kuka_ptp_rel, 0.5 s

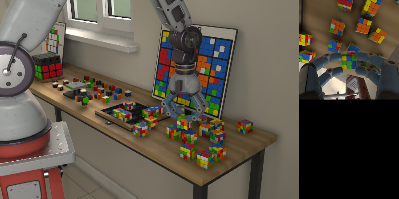R joints 85 34 117 -1 29 54, 319 -485 864, 0 -1 -100, -75 -66 1, 29, tips 18 -22 130, 18 23 130, -18 22 130, -18 -23 131. Torso joints 415. Base. Camera -568 -62 1286, 89 -31 -34, -34 -94 -2

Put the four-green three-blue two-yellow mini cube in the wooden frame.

PTP_REL {A1 -15.54, A2 -3.36, A3 7.63, A4 0.09, A5 -4.19, A6 -27.52}
GRIP(13.7)
